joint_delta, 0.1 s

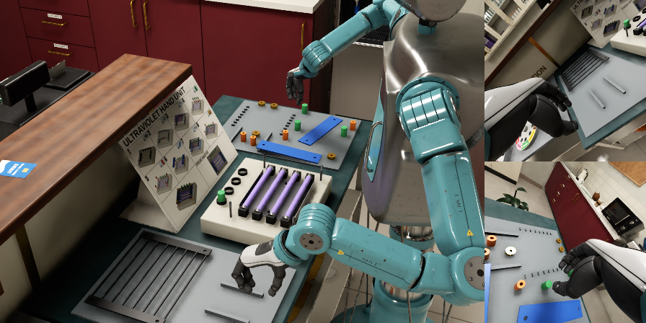R joints 24 83 -50 121 30 -79 111, 366 -476 143, 0 0 -100, 49 -87 0, 28, tips 15 25 124, 24 69 125, 7 68 125. L joints -24 48 36 124 62 -72 -5, 349 441 203, 0 0 -100, -98 18 0, 30, tips 15 -24 124, 23 -69 125, 7 -70 125. Torso joints 360. Base. Camera 227 1266 1070, 15 -81 -56, -99 -17 -2

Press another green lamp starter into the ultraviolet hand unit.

R464485479437463557527501t500500500i500499500 L500500500500500500501499t500499500i500500500m500500500 B500500500
